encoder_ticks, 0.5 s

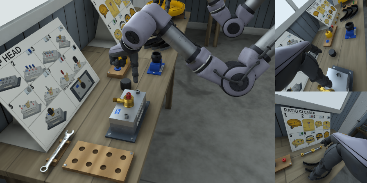R joints 25 -7 123 153 106 -139, 553 -176 1076, 28 18 -94, 62 -78 3, 96, tips 15 -12 123, 26 105 124, 5 106 125, -16 106 122, -40 102 103. L joints 31 22 97 48 -97 -32, 574 321 1003, 0 0 -100, -71 71 0, 96, tips 15 10 123, 26 -103 125, 5 -106 125, -11 -40 66, -27 -37 59. Torso joints 569. Base. Camera 339 1052 1474, 21 -78 -59, -97 -26 0
2334,1965,3446,3787,3257,462,96,15,-12,123,26,105,124,5,106,125,-16,106,122,-40,102,103,2398,2298,3153,2592,942,1684,96,15,10,123,26,-103,125,5,-106,125,-11,-40,66,-27,-37,59,569,0,0,2048

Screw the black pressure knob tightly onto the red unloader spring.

2334,1965,3446,3786,3257,462,96,15,-12,123,26,105,124,5,106,125,-16,106,122,-40,102,103,2428,2120,3065,2409,975,1633,68,15,-7,124,25,-91,125,5,-91,125,-11,-40,66,-27,-38,59,569,0,0,2048
